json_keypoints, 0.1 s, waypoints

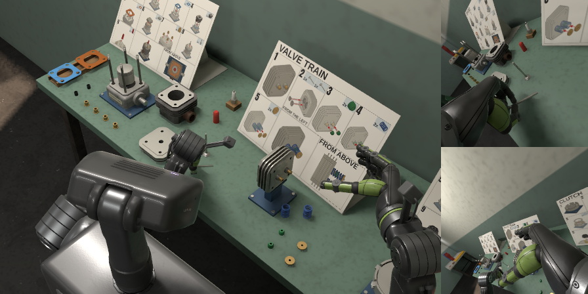R 424 -142 401, 3 97 -22, 100 -3 0, 96, tips 15 -12 123, 21 106 124, 4 106 125, -13 107 122, -28 104 102. L 475 312 34, 1 1 -100, -61 -79 -1, 0, tips 18 -37 106, 19 -53 108, 7 -45 65, -9 -40 59, -21 -40 53. Base. Camera -231 -403 1127, 53 46 -71, 65 -76 0
{"right": {"points": [420.3, -259.0, 427.7, 365.8, -140.2, 401.1, 481.8, -143.9, 400.6], "thumb": [14.9, -12.0, 123.1], "index": [21.1, 105.7, 124.2], "middle": [3.9, 106.3, 125.3], "ring": [-12.6, 106.7, 121.6], "little": [-28.2, 104.4, 102.2]}, "left": {"points": [473.4, 311.4, 153.8, 468.6, 304.2, 33.7, 480.8, 320.1, 33.9], "thumb": [17.7, -37.5, 106.2], "index": [18.9, -52.8, 108.2], "middle": [6.8, -44.7, 64.9], "ring": [-9.5, -40.2, 58.8], "little": [-21.3, -40.2, 53.0]}, "base": [0.0, 0.0, 0.000]}

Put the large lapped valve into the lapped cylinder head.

{"right": {"points": [420.2, -259.0, 427.7, 365.8, -140.3, 401.1, 481.7, -143.9, 400.6]}, "left": {"points": [473.5, 311.8, 154.1, 469.0, 304.5, 34.0, 481.3, 320.6, 34.2], "thumb": [18.6, -40.7, 104.7], "index": [19.4, -49.0, 106.0], "middle": [6.8, -44.7, 64.8], "ring": [-10.5, -41.1, 57.8], "little": [-21.0, -40.3, 52.9]}, "base": [0.5, 0.3, 0.000]}
